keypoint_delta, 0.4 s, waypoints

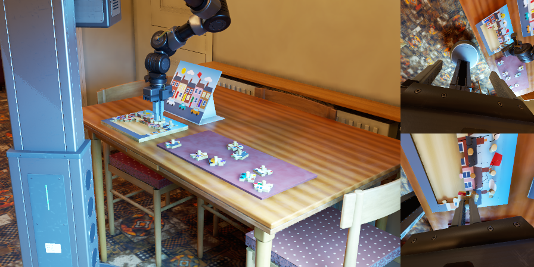R -157 577 1766, -1 100 -1, 70 1 72, 10. L -441 163 1730, 0 100 0, 100 0 -5, 110. Base. Camera 1420, 0 34 94, 100 -1 0

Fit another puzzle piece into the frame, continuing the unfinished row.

R410503571510501507489500498 L500500500 B500500500
